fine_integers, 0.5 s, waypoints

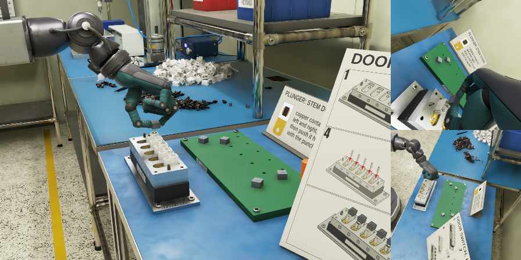R 697 -52 86, 1 -34 -94, 100 -3 2, 0, tips 18 33 104, 19 61 105, 7 33 75, -8 29 70, -17 30 61. Base. Camera 504 -839 368, 31 89 -34, 94 -34 -4
69730,-5242,8634,20624,19881,-3474,0,1820,3328,10421,1874,6097,10474,678,3298,7533,-836,2925,6957,-1708,3046,6142,0,0,0

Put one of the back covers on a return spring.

69458,-5264,8283,20222,19257,-3709,0,1809,3538,10273,1858,5749,10329,672,3269,7589,-863,2910,6841,-1631,3087,6242,-16,5,0
